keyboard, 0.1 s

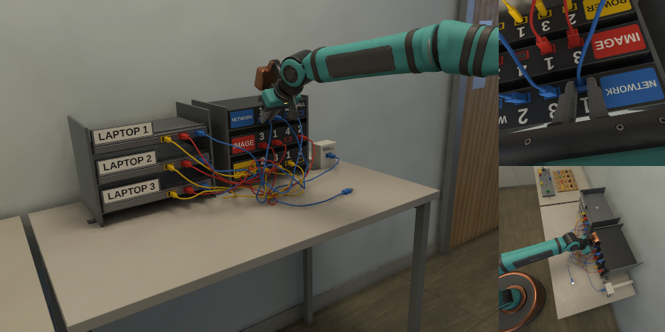R 40 245 1275, -40 68 61, -83 0 -55, 16. Camera 471, -1 30 96, 100 5 0

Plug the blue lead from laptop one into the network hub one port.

> z12
